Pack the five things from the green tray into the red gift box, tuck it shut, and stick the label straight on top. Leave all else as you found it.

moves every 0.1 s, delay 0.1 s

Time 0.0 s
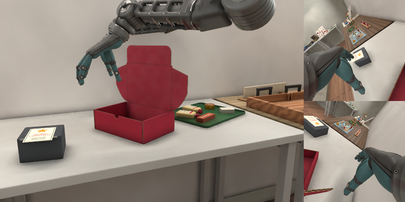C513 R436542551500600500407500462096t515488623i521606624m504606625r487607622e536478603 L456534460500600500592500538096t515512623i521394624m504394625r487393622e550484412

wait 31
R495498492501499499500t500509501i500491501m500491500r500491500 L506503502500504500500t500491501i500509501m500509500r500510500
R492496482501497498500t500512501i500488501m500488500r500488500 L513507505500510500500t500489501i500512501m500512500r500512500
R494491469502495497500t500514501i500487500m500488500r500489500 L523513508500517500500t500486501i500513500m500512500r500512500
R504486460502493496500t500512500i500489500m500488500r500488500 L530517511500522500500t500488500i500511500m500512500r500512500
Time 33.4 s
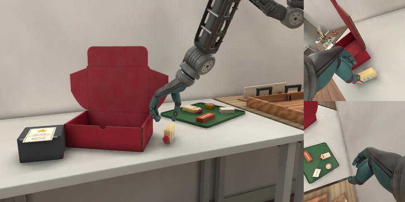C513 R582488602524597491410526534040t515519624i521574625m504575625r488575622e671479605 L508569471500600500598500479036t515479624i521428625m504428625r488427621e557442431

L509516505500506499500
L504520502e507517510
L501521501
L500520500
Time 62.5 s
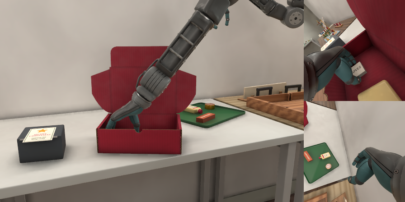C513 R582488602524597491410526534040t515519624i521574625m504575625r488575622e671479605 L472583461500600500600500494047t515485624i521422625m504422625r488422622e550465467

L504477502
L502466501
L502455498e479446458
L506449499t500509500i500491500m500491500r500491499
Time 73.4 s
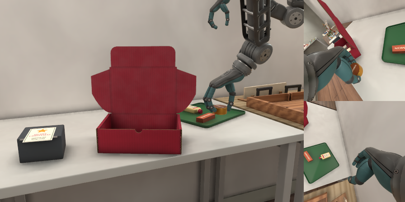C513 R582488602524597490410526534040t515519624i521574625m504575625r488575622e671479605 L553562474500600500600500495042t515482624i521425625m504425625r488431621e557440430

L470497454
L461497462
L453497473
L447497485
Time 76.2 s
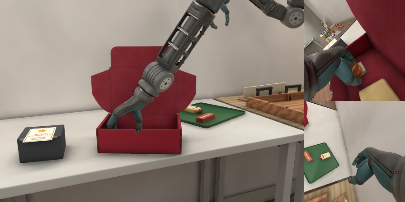C513 R582488602524597491410526534040t515519624i521574625m504575625r488575622e671479605 L474581462499600500600501495056t515489624i522418625m504418625r488419621e549459455

hold
hold
hold
L500499500
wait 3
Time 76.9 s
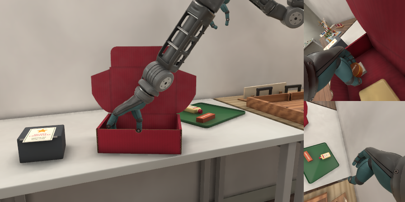C513 R582488602524597491410526534040t515519624i521574625m504575625r488575622e671479605 L474580462499600500600501495056t515489624i521418625m504418625r488418621e549458454

L500492500e491487491
L499482500
L498472498
L501468499t500505500i500494500m500495500r500494500
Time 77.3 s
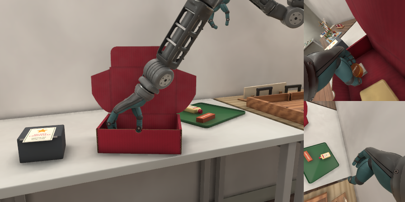C513 R582488602524597491410526534040t515519624i521574625m504575625r488575622e671478605 L474577462499600500600501495056t515489624i521418625m504418625r488418621e546453451

L506459499t500510500i500490500m500490500r500489500
L511452497
L523454495500499499500
L535460495
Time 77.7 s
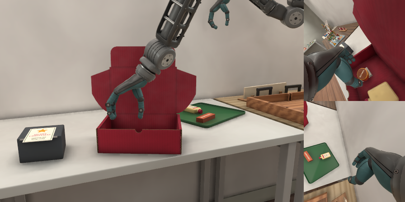C513 R582488602524597490410526534040t515519624i521574625m504575625r488575622e671479605 L476560461499600500600501495073t515497624i521409626m504409625r488409621e541435438

L542465494501499499500
L543466493501499500500
L543466493501498500500
L544467494
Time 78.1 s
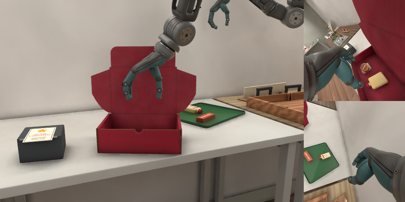C513 R582488602524597490410526534040t515519624i521574625m504575625r488575622e671479605 L492545459499600500600501497075t515498624i521408626m504408625r488407621e538414432

L544467494500499500500
L544467493500499500500
L544467493e497466505
L544467493501498499500
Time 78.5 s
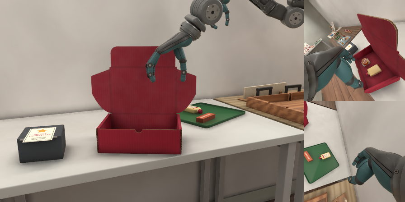C513 R582488602524597490410526534040t515519624i521574625m504575625r488575622e671479605 L510531456499600500600501499075t515499624i521408626m504408625r488407621e534396433

L544467494
L544467493
L544467493500499500500
L543469495500498500500
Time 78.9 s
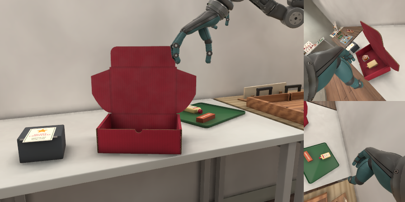C513 R582488602524597491410526534040t515519624i521574625m504575625r488575622e671478605 L528517453499600500600501501076t515499624i521408626m504408625r488407621e534384436

L541476507501496500500
L536487521501495499500
L522504536500494499500
L508518545500492500500
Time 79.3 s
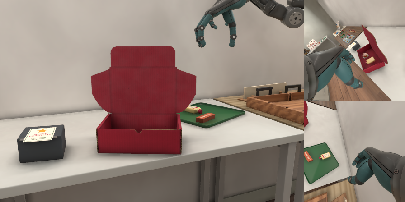C513 R582488602524597490410526534040t515519624i521574625m504575625r488575622e671478605 L545506456499600500600501506076t515499624i521408626m504408625r488407621e534380437

L500526550500492500500
L499527551500492500500
L498526550500492500500
L498526550501492500500
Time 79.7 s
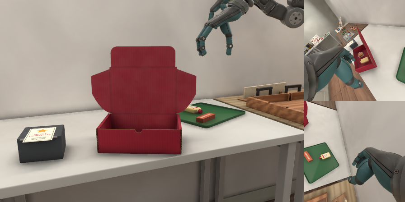C513 R582488602524597491410526534040t515519624i521574625m504575625r488575622e671478605 L546515475499600499598501518076t515499624i521408626m504408625r488407621e536400431

L498527550501492500500
L498526550500492500500
L498526550500493500500
L498526549500493500500
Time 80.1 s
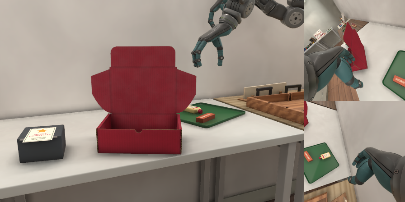C513 R582488602524597491410526534040t515519624i521574625m504575625r488575622e671478605 L545526495500600500596500529076t515499624i521408626m504408625r488407621e542428433

L498526549500492500500
L499526550500492500500
L498526550501492500500
L498526549501492500500
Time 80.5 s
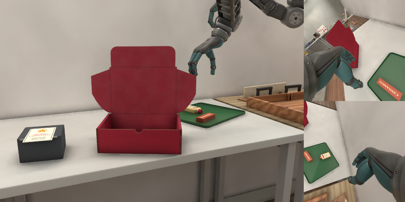C513 R582488602524597491410526534040t515519624i521574625m504575625r488575622e671478605 L544537516500600499592500539076t515499624i521408626m504408625r488407621e548451446

L498525549500492500500
L499526549500492500500
L499526549500492500500e513527552
L498526549500492500500e513521554
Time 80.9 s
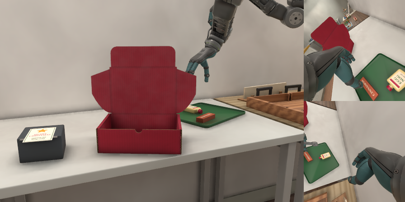C513 R582488602524597491410526534040t515519624i521574625m504575625r488575622e671478605 L543548536500600500587500550076t515499624i521408626m504408625r488407621e555467465

L498525550501492501500e514517556
L499526548501493501500
L498530541500494500500
L498534532500495500500
